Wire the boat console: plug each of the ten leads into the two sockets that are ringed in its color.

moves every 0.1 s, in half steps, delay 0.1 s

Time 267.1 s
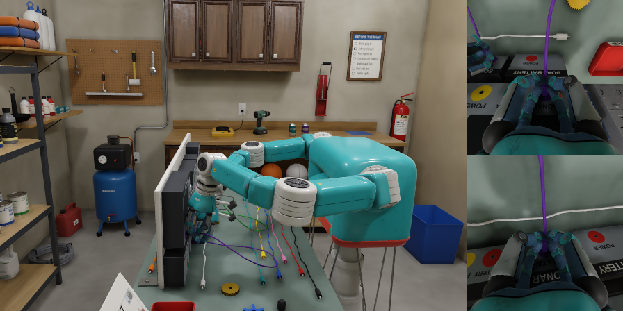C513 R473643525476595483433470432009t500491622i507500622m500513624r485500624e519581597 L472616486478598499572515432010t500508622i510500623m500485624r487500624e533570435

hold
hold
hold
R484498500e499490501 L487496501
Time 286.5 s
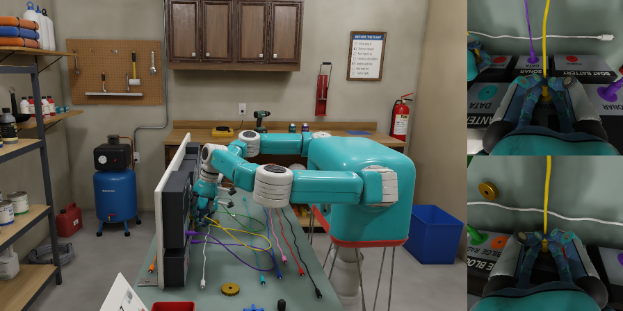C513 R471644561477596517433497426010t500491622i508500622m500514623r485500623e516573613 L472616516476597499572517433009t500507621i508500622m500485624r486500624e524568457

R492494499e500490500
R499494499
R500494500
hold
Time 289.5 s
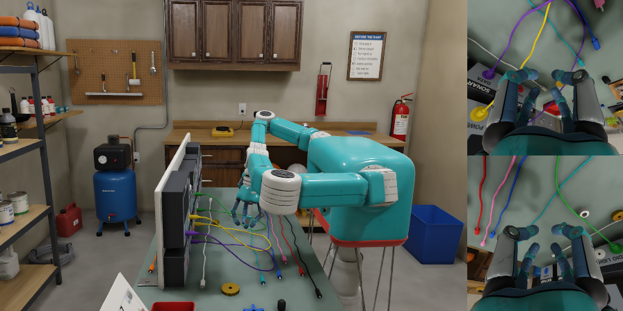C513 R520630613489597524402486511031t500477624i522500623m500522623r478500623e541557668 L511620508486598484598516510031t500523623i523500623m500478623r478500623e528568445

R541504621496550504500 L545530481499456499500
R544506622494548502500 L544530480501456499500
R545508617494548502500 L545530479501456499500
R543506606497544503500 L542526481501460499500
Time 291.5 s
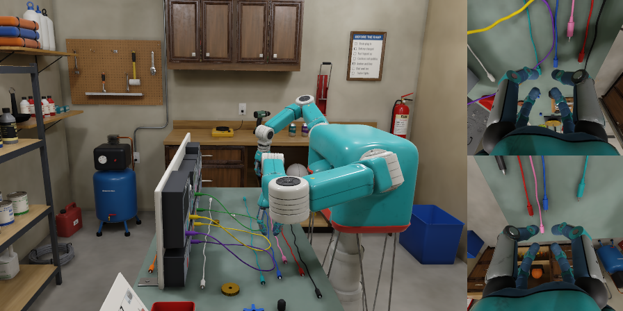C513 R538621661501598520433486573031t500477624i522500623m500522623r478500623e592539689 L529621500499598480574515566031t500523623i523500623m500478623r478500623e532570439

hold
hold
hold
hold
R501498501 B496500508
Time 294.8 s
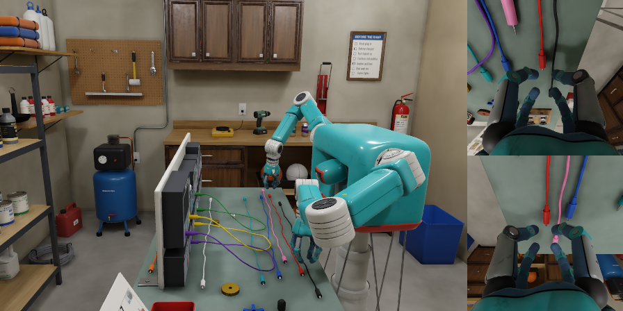C513 R550639667499598520426486566031t500477624i522500623m500522623r478500623e591535688 L557639491501598480567515572031t500523623i522500623m500478623r478500623e555580430

R500502494 L500502506
R499510487 L498510513
R500522479501502499500 L494520521501500499500
R499530474 L494530527
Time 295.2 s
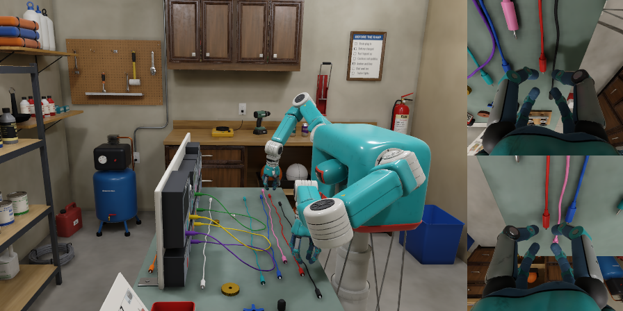C513 R549641665499598520426486566031t500478624i522500623m500522623r478500623e589537688 L557641493501598480568514572031t500523623i522500623m500478623r478500623e554581431

R499536477 L496534522
R501536486 L496534517501498501500
R502528493 L499530511
R502520496 L501522504
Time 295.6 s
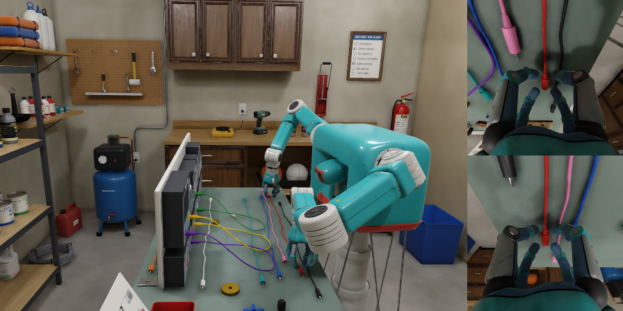C513 R549649661500598520427486567031t500477624i522500623m500522623r478500623e584546690 L555649497501598481567514573031t500523623i522500623m500478623r478500623e553587436

R501512499 L500512500
R500506500 L501504499
L501502499i499500500m500501500r501500500
Lt500497499i494500498m500506498r506500498
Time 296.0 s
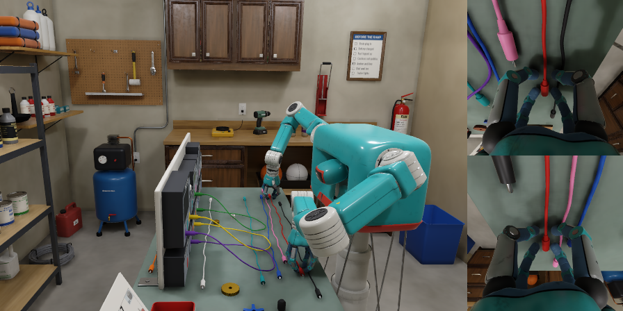C513 R550651660500598520427486567030t500479623i522500623m500522623r478500623e582548690 L555651498501598481567514573031t500522622i522500623m500478623r478500623e553589436

Lt500493498i489500496m500511496r511500496
Rt500498501 Lt500492497i487500494m500513494r513500494
L500500500t500503502i504500502m500496502r496500502
Ri501500501 Lm500492503r493500503
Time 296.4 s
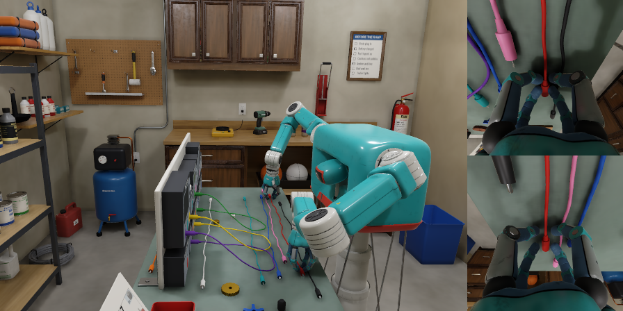C513 R549651660500598520427486567030t500479623i521500623m500522623r478500623e582548690 L556652497501598481567514573018t500516620i512500619m500484621r484500620e553589436

Rt500497501i502500501 Lt500506503m500491503r491500503
Lt500506502m500495501r495500501
Rt500502501i497500501m500496500r505500500 Lt500500502i499500501m500504500r504500500
R500502500t500504501i496500501m500495500r506500500 L500500500500502500500t500498502i497500501r505500500
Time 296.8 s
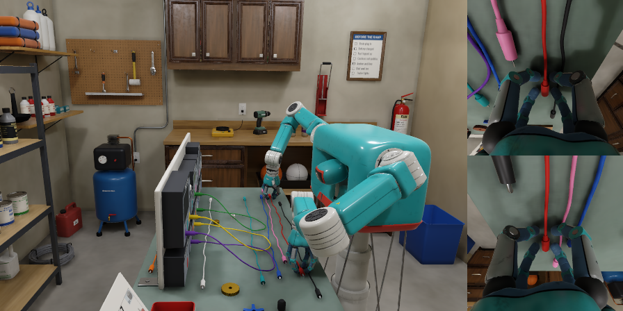C513 R549651660500598520427486567030t500479623i521500623m500522623r478500623e582548690 L556652497501598481567514573028t500519622i519500622m500477623r477500623e553589436

Ri496500500m500495500 L501500499500504500500t500498501
R500500503t500505500i495500500m500495500r506500500 Lt500496501i496500501m500506500r505500500
Rt500505500i495500500m500495500r506500500 L500502497497502500500t500496500i495500500m500505500r505500500
R500500500t500505500i495500500m500495500r506500500 Lt500496500i495500500m500505500r505500500
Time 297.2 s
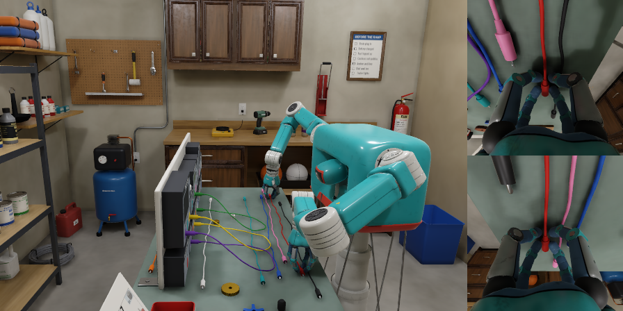C513 R549651660500598520427486567019t500484623i517500623m500517623r484500624e582548690 L556652497501598481568513572018t500515623i515500623m500483623r483500623e553589436

R501500499t500505500i495500500m500499500r501500499 L501502499500500500500t500496500i495500500m500501500r501500500
Rt500505500i495500500m500500499 L501502499t500496500i495500500
R501502499t500505500i495500500m500500499 Lt500497498i495500497m500508496r508500496
Rt500503499i495500498m500494498r507500498 L501504499t500490495i484500491m500519491r519500491
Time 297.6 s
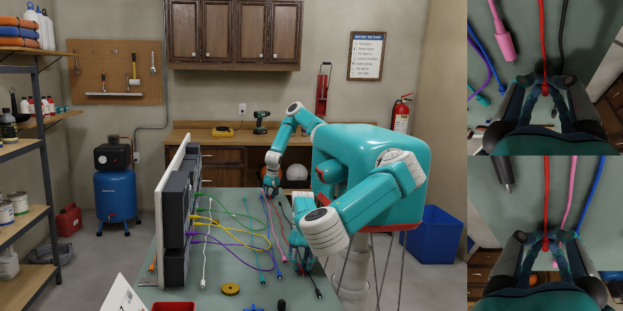C513 R549651660500598520427486567014t500489624i512500624m500517624r484500624e582549690 L556651497500598481569514571014t500512623i511500624m500484624r483500624e553589436

Rt500507496i489500494m500486494r514500494 Lt500484490i476500484m500527484r528500484
R501502501t500508495i487500493m500484494r515500494 Lt500483490i475500483m500528483r528500483
Rt500509495i486500493m500484493r515500493
R500496497t500509495i485500492m500483492r516500492 L500498500t500484490
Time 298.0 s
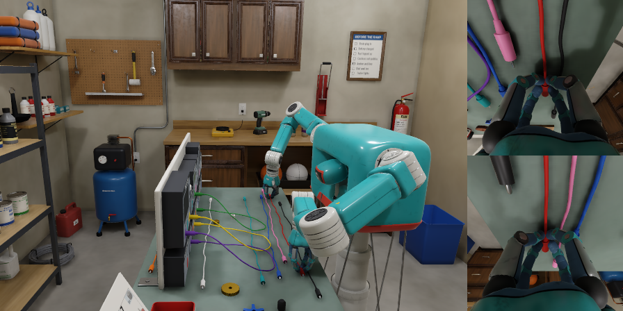C513 R549651660499598520427486567011t500491623i511500623m500515624r486500623e582549690 L556652497500598481569514571010t500510622i509500622m500486623r486500623e553589436

R496486496t500510494i484500491m500482491r518500491 L498492504
R482470495500498500500t500511494i483500490m500481490r519500490 L497480508500502500500m500527482
R465452494500496500500t500512493i482500489m500479489r520500489 L497466511500504500500
R454432485499490499500i481500488m500478488r521500488 L494450514499508499500
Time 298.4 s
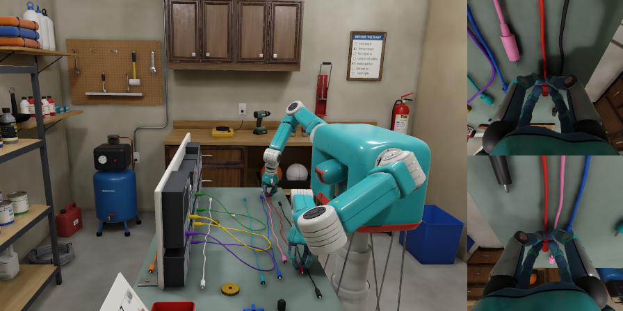C513 R546647659500598520426486566010t500491623i510500623m500515624r486500624e582548690 L555649498500598481569514571010t500510622i509500622m500486623r486500624e552588437

R449416473498484494500t500513492i480500487m500477486r523500486 L492436515499512499500
R456404456494478487500t500514491i479500486m500476485r524500485 L492424515497520500500e472442520
R468398440491474481500i478500485m500475484r525500484 L493414517497526500500e467412526
R484394428492472475500t500515490i477500484m500474483r526500483 L493408517496528498500e472402522
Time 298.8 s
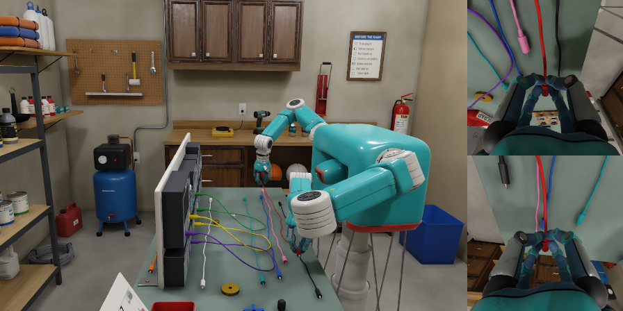C513 R536629652503598518417493555010t500492622i510500623m500515624r486500624e581544689 L553635502498598479577514562010t500510622i509500622m500486623r486500624e548579440

R496396418493472474500t500516490i476500483m500473482r527500482 L494406514496530498500e482396524
R501400408494472478500 L494406514496530498500
R504410403500472484500 L494406514497530497500e498420515
R508428397503472492500e390520451 L487410509497530497500e509408510
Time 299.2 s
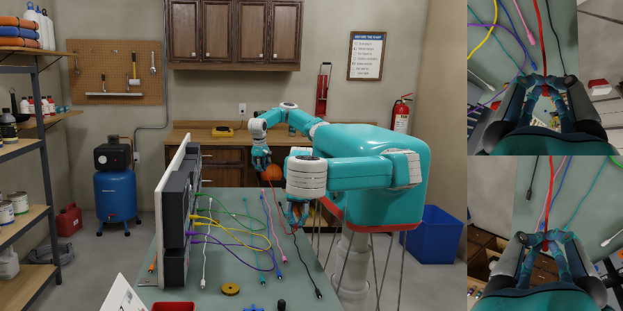C513 R535606633516597516407510535009t500492622i510500623m500515624r486500624e569547686 L551614505495597477590515542010t500510622i509500622m500486623r486500624e543558446

R507444390507472499500e384504429 L479414503496530498500e512416505
R507458384505472506500e389478411 L465422494496530498500e517442493
R507470381503472513500e405458402 L453434483496530498500t500489494i483500490m500520489r520500489e524446482
R503472380497472521500e420454397 L442440477496530498500e525454477
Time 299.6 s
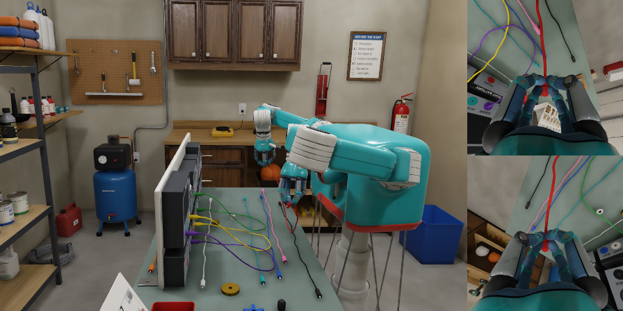C513 R537596609511597523401507515009t500492622i510500623m500515624r486500624e544548671 L544596505491597476597514520010t500510622i509500622m500486623r486500624e546541446

R496472384492472524500e434466398 L436448474496530498500e520476474
R486474384490472525500e444476397 L438466475496532498500m500520488r521500488
R479474383489472523500e461462398 L440492478496532498500
R474474384492472515500e473460401 L447526485497530500500
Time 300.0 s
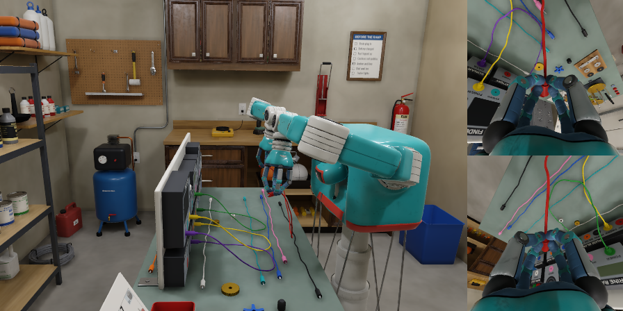C513 R534590583489598518401490493009t500492622i510500623m500515624r486500624e529540647 L530588499487596476599512496010t500510623i509500623m500486624r486500624e550535441

R473474385494470508500 L454552493497532500500
R472486394496470504500 L459570499496532498500
R469500407499472501500 L460580500496530498500
R463530434501472501500 L462582499497530500500
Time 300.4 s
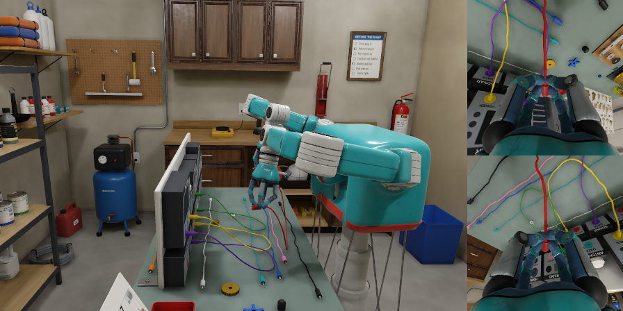C513 R528587559480597511405484472009t500492622i510500623m500515624r486500624e523534625 L520600497483596477596510473010t500510623i509500623m500486624r486500624e548543440

R460558458500472503500 L462582499497530500500
R454586482499472501500 L462582502497532500500t500487492i481500487m500523486r523500486
R449604497500472500500 L460582500497532500500t500485491i478500485m500525484r525500484
R449610500501472501500 L457576500497528500500t500484489i476500483m500527482r527500482
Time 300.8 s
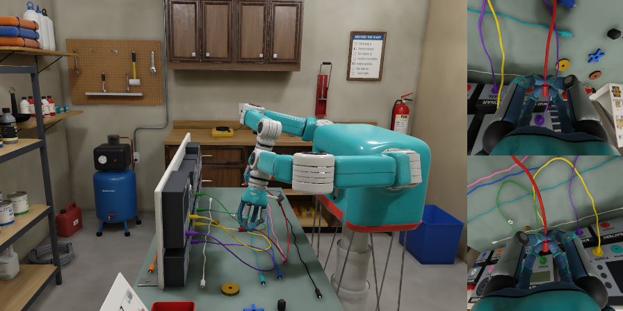C513 R518602550478597507414484452009t500492622i510500623m500515624r486500624e520543618 L511619497479596480587508451010t500510622i509500622m500486624r486500624e546554441

R449608500500472503500 L456570499497526500500
R446600502500474503500 L452556500497522500500
R442590504501476501500 L443542499497518500500
R433572500500480500500 L438530499499512499500
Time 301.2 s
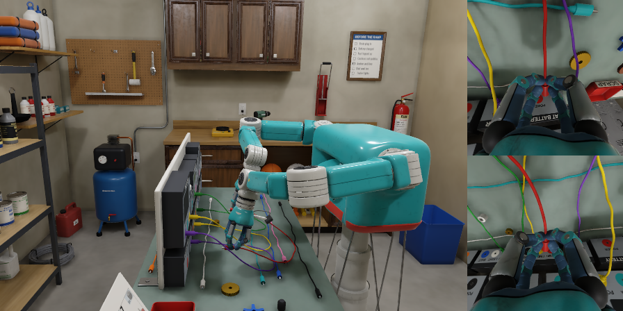C513 R506626550476597502425483436009t500492622i510500623m500515624r486500624e518559620 L500634497477595481576506436010t500509622i509500622m500486624r486500624e544563444

R426554498500484500500 L438524499500508500500
R426540498501490501500 L446522500500506500500t500487492i480500486m500524485r524500485
R433536500500494500500 L456526499499506501500t500489494i483500489m500520488r521500488
R450534501500496500500 L470530500
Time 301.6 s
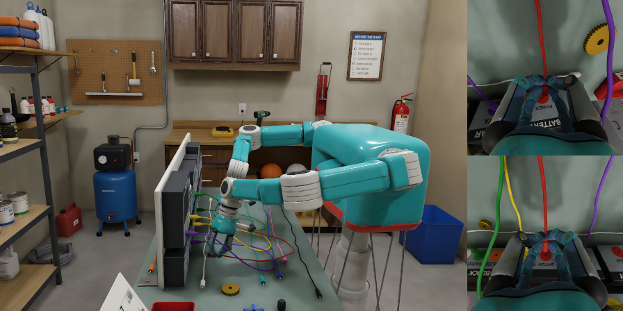C513 R490638549476597500432483428009t500492622i510500623m500515624r486500624e518567618 L487641497476596482572505431010t500510622i509500622m500486624r486500624e542568450

R469534501 L482530500t500489494i483500490
R483524499499498501500 L492520499
R493514498 L497510500
R499504499
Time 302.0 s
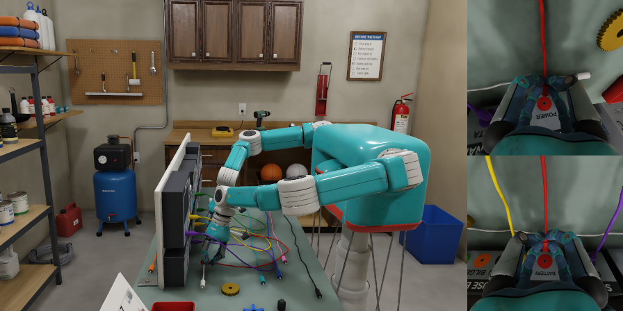C513 R483645549476597499434483427009t500492622i510500623m500515624r486500624e519572615 L483647496476595482571505430010t500510622i509500623m500486624r486500624e541573454

L501498501
R501498501
L501498501500502500500
R501496501
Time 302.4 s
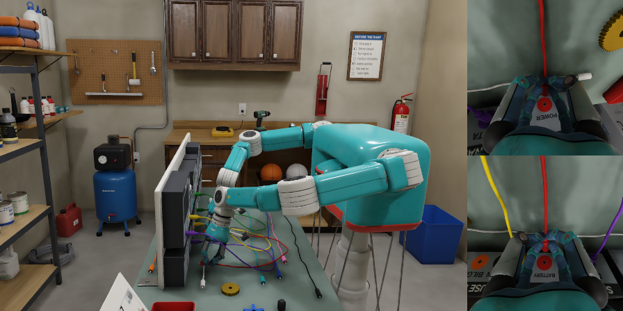C513 R482646549476597499434483427009t500492622i510500623m500515624r486500624e519573615 L482647496475595482571505430010t500510622i509500623m500486624r486500624e541573454

hold
hold
hold
R497496500 L497496500
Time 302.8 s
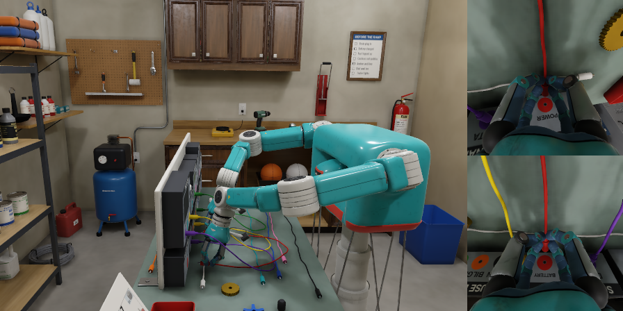C513 R482646549476597499434483427009t500492622i510500623m500515624r486500624e519573615 L482647496475595482571505429010t500510622i509500623m500486624r486500624e541573454

R494494500 L493496498501500499500
R489490499 L487494501
R482488500 L482494500499500499500
R480488502500502500500 L479494500499500499500
